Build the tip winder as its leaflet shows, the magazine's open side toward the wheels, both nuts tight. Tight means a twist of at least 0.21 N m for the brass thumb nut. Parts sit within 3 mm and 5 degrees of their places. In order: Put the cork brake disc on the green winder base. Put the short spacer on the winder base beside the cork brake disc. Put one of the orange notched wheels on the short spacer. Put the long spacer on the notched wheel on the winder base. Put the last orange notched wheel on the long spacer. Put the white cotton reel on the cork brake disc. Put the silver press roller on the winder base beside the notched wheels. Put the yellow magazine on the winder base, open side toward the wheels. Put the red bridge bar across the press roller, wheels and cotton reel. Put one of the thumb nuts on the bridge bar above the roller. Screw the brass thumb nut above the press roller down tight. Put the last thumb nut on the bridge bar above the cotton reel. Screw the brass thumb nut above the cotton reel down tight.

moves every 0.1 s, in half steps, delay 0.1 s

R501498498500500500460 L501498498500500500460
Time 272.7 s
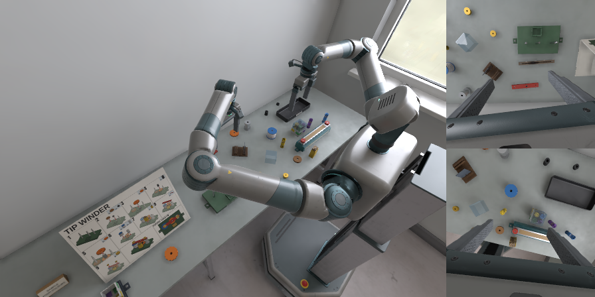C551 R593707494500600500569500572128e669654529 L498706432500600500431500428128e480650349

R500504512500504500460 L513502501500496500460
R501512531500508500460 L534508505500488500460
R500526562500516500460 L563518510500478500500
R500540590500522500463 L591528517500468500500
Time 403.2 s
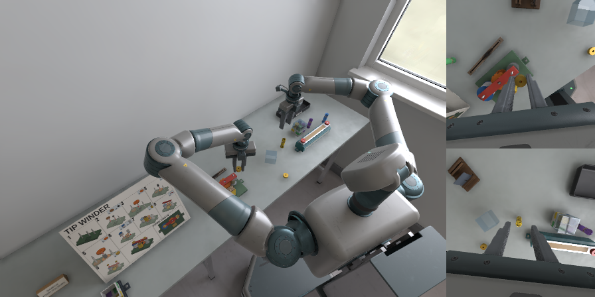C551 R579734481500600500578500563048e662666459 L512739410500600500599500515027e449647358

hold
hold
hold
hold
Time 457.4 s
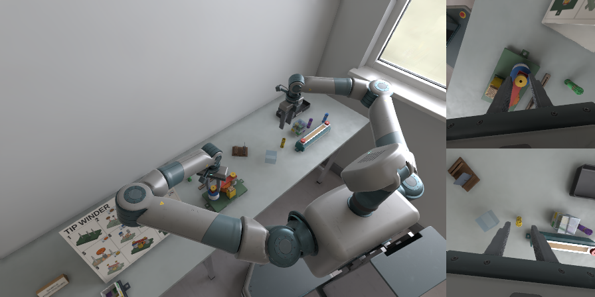C551 R579734481500600500578500563048e662666459 L483751392500600500401500516039e433661328

L503498499500348500500e502496505
L503498499500346500500
L502498497500346500500e503492506
L502498497500346500500
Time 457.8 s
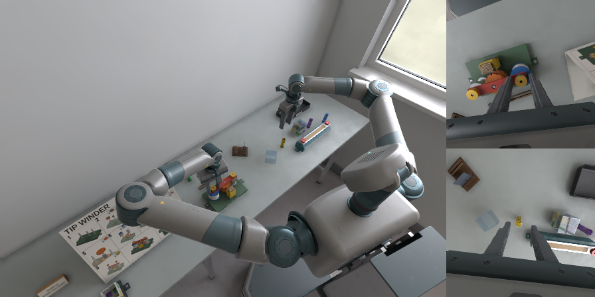C551 R579734481500600500578500563048e662666459 L483751392500600500419500442039e433660328

L502498497500346500500
L503498499500346500500e503494506
L503498499500346500500
L501498498502346501500e504490505
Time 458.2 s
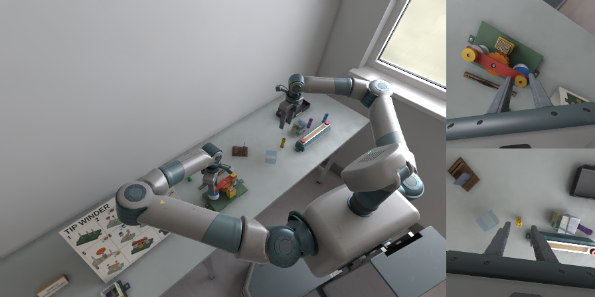C551 R579734481500600500578500563048e662666459 L484751392500600500486500401039e433659328

L501498498502346501500
L501498498502346501500
L503498499500346500500e503494506
L503498499500346500500
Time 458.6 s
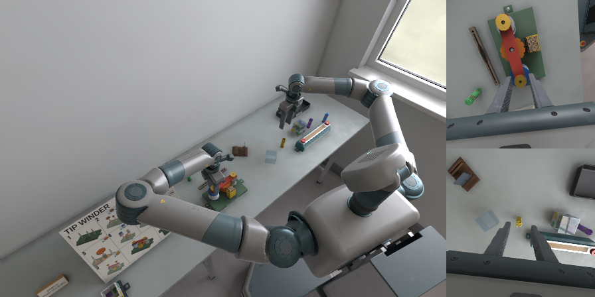C551 R579734481500600500578500563048e662666459 L483751392500600500562500421039e434658328

L503498499500346500500e503490506
L501498498500346500500
L501498498500346500500
L501498498500346500500e497514501
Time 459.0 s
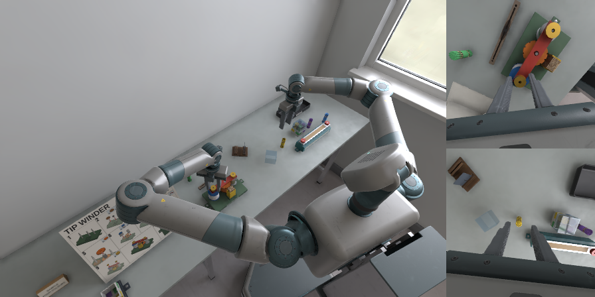C551 R579734481500600500578500563048e662666459 L484751392500600500599500490039e434657328

L501498498500346500500
L501498498500348500500
L501498498500348500500
L501500498499346502500e500498504
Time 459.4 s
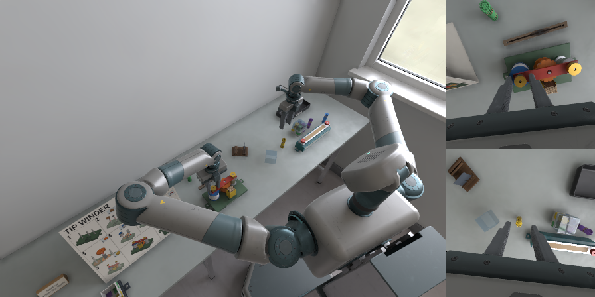C551 R579734481500600500578500563048e662666459 L483751392501600500576499565039e433659328

L501498498499346502500
L503498499499346502500
L503498499500354500480e503494506
L503498499500390500500
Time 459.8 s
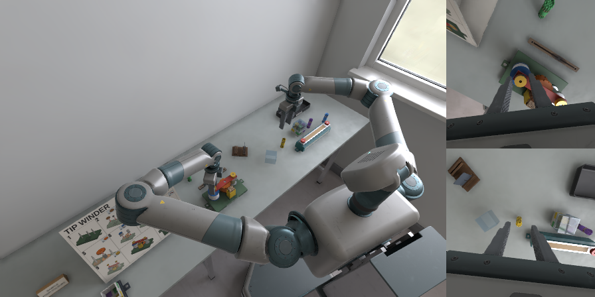C551 R579734481500600500578500563048e662666459 L483751392500600500507500600039e433659328

L501496498500442500500
L501496498500516500500
L501496498500578500500e499502502
L501496498500622500500
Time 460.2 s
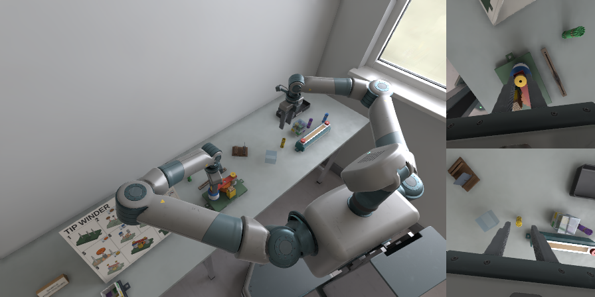C551 R579734481500600500578500563048e662666459 L483751392500600500465500594027e434658328

L501496498500642500500
L501496498500650500500e500506504
L501496498500654500500
L501496498500654500500e502502505
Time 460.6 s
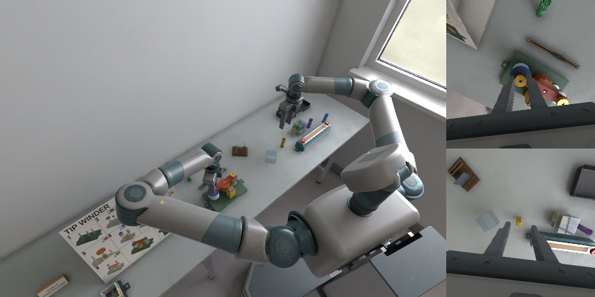C551 R579734481500600500578500563048e662666459 L484751392500600500530500595027e433659328

L503496499500654500500
L503496499500654500500e500502504
L503496499500654500500
L503496499500654500500e502500505
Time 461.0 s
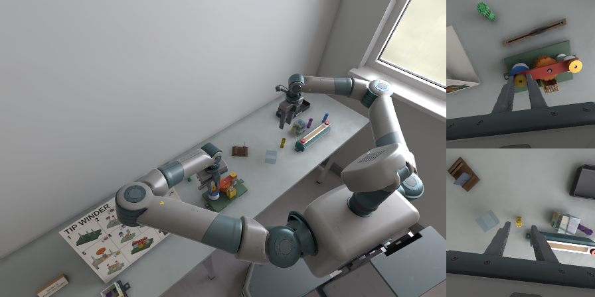C551 R579734481500600500578500563048e662666459 L483751392500600500590500544027e433660328

L503496499500656500500
L503496499500656500500
L503496499500656500500e499504502
L503496499500654500500
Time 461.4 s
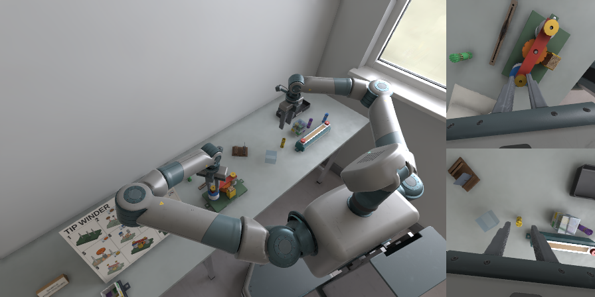C551 R579734481500600500578500563048e662666459 L483751392500600500594500465027e433661327

L504496500500654500500
L504496500500654500500e500504504
L504496500500654500500
L504496500500654500500e502500505
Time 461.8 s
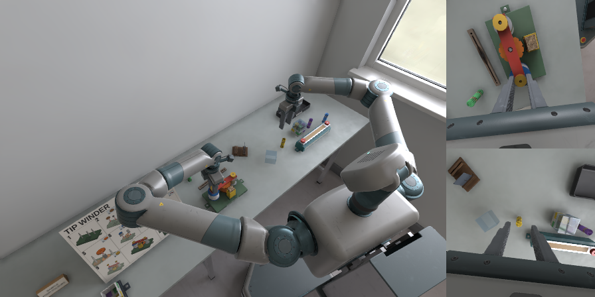C551 R579734481500600500578500563048e662666459 L483751392500600500540500408027e433662327

L505496498500654500500
L505496498500656500500
L505496498500656500500e502502505
L504496498500656500500
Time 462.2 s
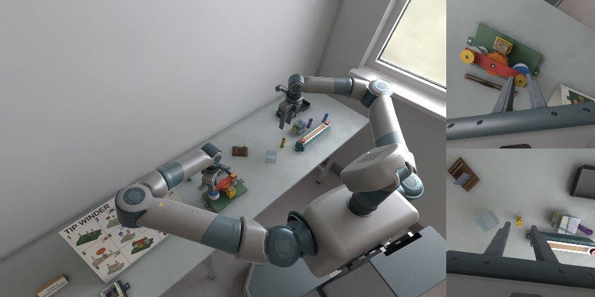C551 R579734481500600500578500563048e662666459 L483751392500600500462500408027e433662327

L504496498500654500500
L504496498500654500500e502506505
L504496498500654500500
L504496498500654500500e502500505
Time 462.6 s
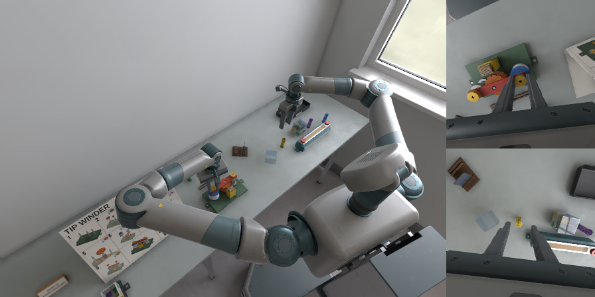C551 R579734481500600500578500563048e662666459 L483751392500600500407500464027e432663327

L504496498500648500500
L504496498500610500500
L504496498500566500500
hold
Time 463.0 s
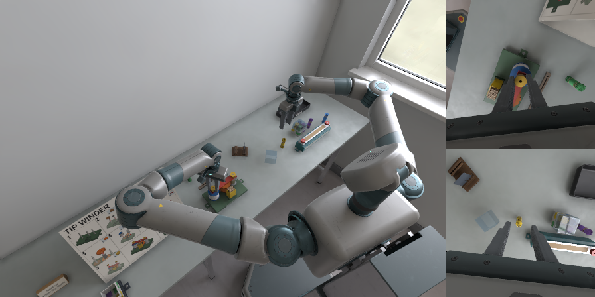C551 R579734481500600500578500563048e662666459 L483751392500600500408500538027e432663327

hold
hold
hold
L502496497500500500512
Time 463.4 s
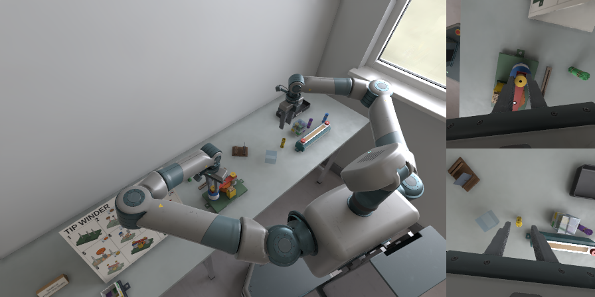C551 R579734481500600500578500563048e662666459 L483751392500600500413500550027e432664327

hold
hold
hold
L500498500500494500500
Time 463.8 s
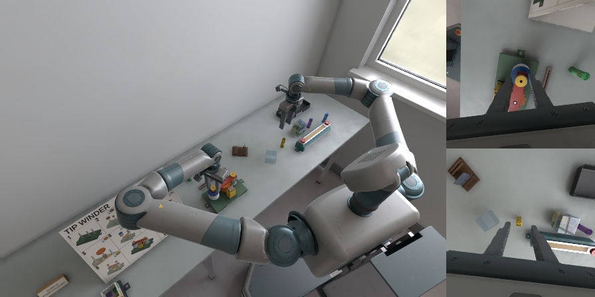C551 R579734480500600500578500563048e662666459 L484751392500600500413500550039e432664327

L502498501500458500500
L503498499500414500500e504496509
L503498499500378500500
L501498498500360500500
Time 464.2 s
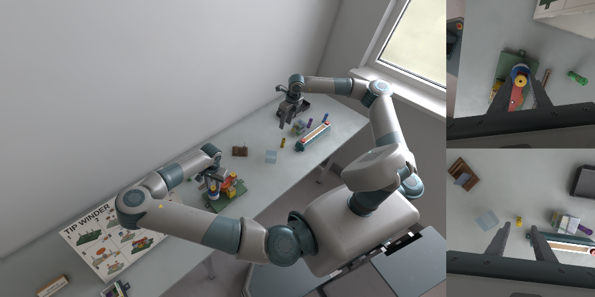C551 R579734481500600500578500563048e662666459 L483751392500600500406500535039e432664327

L501498498500352500500e503494506
L501498498500350500500
L501498498500350500500
L502498497500350500500e503494506
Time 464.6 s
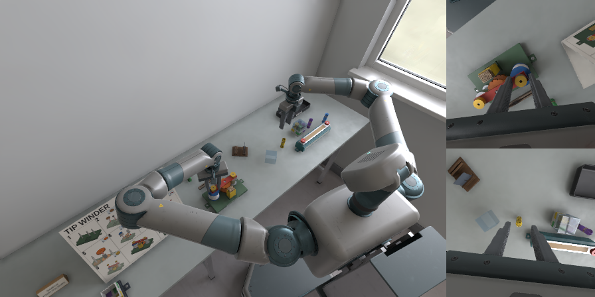C551 R579734481500600500578500563048e662666459 L483751392500600500407500462039e432663327

L502498497500350500500
L501498498500348500500
L503498499500348500500e502494505
L503498499500348500500
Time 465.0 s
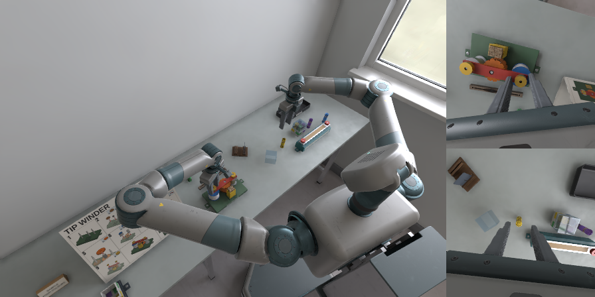C551 R579734481500600500578500563048e662666459 L483751392500600500461500408039e433662327

L503498499500350500500e503492506
L501498498500350500500
L501498498500350500500e501496503
L501498498500350500500
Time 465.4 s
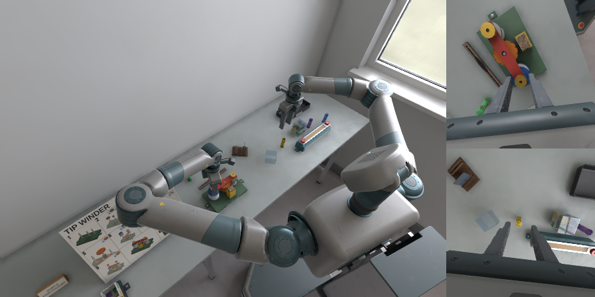C551 R579734481500600500578500563048e662666459 L484751392500600500538500407039e433661328

L501498498500348500500e503494506
L503498499500348500500
L503498499500348500500
L503498499500350500500e502494504
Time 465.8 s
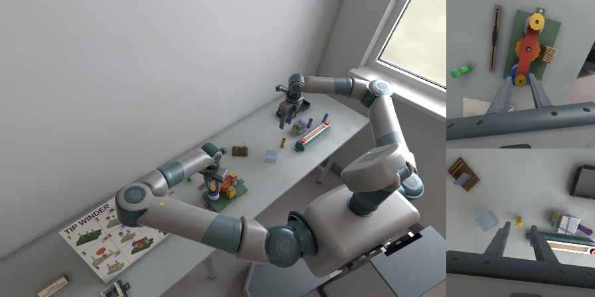C551 R579734481500600500578500563048e662666459 L483751392500600499592500462039e433661328

L501498498500350500500
L501498498500350500500
L502498497499350502500e503490506
L502498497499350502500
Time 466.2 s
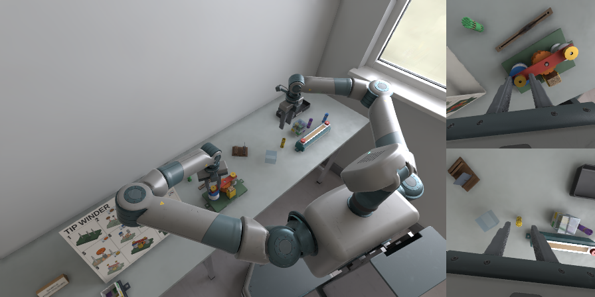C551 R579734481500600500578500563048e662666459 L483751392501600500592499538039e433660327

L501498498499350502500
L503498499502348501500e503496506
L503498499502348501500
L501498498500356500500e502492504
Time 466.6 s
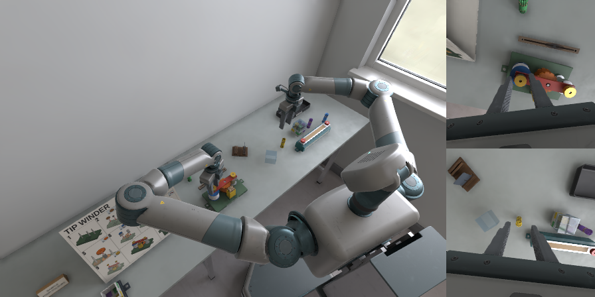C551 R579734481500600500578500563048e662666459 L484751392500600500538500593039e433659328

L501498498500394500500
L501498498500436500500
hold
L503498499500490500480
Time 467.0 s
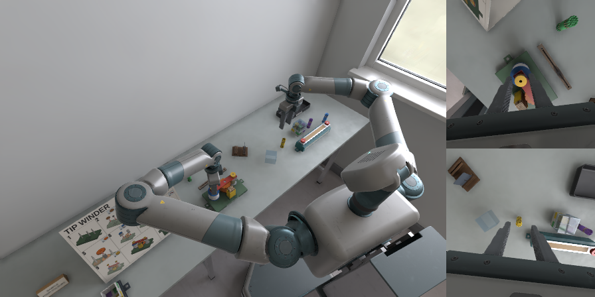C551 R579734481500600500578500563048e662666459 L483751392500600500476500597039e434658327

hold
hold
hold
L501498498500508500492
L501498498500544500500
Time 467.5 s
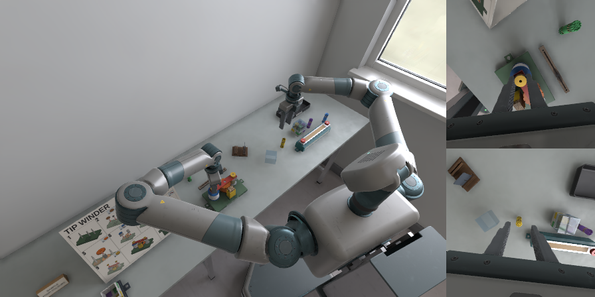C551 R579734481500600500578500563048e662666459 L483751392500600500472500596026e434658328

L501498498500586500500
L501498498500622500500e500504504
L501498498500640500500
L501498498500646500500
